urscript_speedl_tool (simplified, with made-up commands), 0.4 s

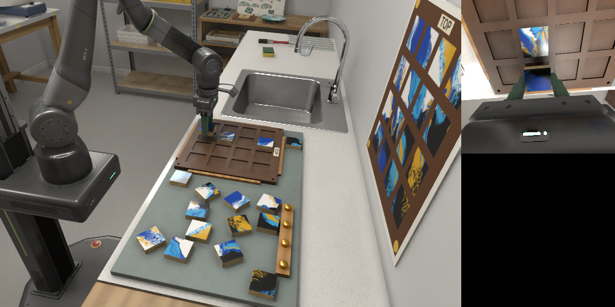R -53 576 964, 0 100 0, -20 0 -98, 51. Base. Camera 642, 3 58 82, 100 -5 0

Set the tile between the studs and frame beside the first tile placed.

speedl(in_tool([0.002, -0.002, 0.032, 0.00, 0.00, 0.00]), a=5)
rq_move(163)
set_base([0.000, 0.000, 0.000])
